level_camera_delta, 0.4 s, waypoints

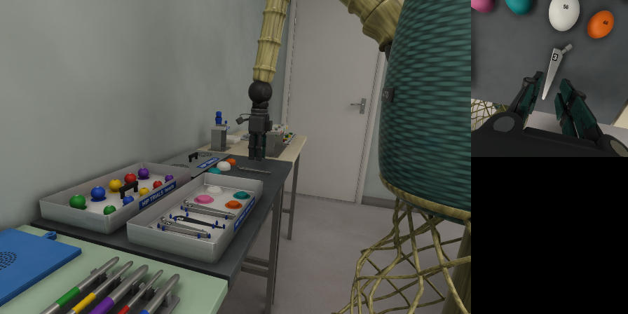R 92 246 1001, 1 100 0, 38 0 93, 33. Base. Camera 320, 1 25 97, 100 -4 0

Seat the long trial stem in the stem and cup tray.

R495553502500501500500 B500500500
